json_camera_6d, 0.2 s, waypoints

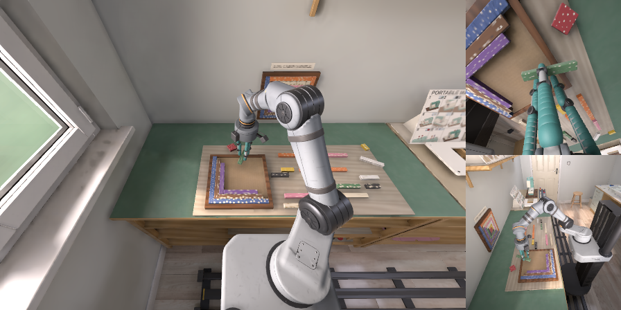R 58 -3 831, 0 63 77, -14 -77 63, 32. Base. Head 0 50. Camera 1519, 0 -64 -77
{"arm": {"position": [0.058, -0.003, 0.831], "rotation": [-0.990, 0.107, -0.088, -0.139, -0.767, 0.627], "gripper": 0.032}, "base": [0.000, 0.000, 0.000], "head": [0.001, 0.881]}

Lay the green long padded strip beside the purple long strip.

{"arm": {"position": [0.021, 0.040, 0.798], "rotation": [-0.951, 0.238, -0.199, -0.310, -0.731, 0.608], "gripper": 0.025}, "base": [0.000, 0.000, 0.000], "head": [0.000, 0.881]}
